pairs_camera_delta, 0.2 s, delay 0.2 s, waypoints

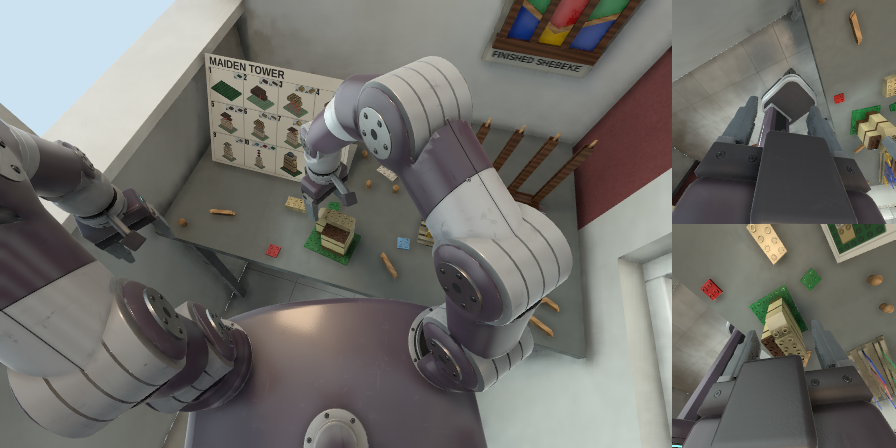R -24 -48 757, 0 47 88, 70 -63 34, 75. L -364 36 611, 0 47 88, 79 -55 29, 71. Base. Camera 784, 0 -47 -88

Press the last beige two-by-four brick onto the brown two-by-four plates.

R: position x=-33 y=-15 z=+30 rotation rx=-0.1 ry=+10.3 rz=+20.3 | L: position x=+0 y=+0 z=+0 rotation rx=+0.3 ry=+0.1 rz=-0.1 | base forward=+0 left=+0 turn_left=+0.0
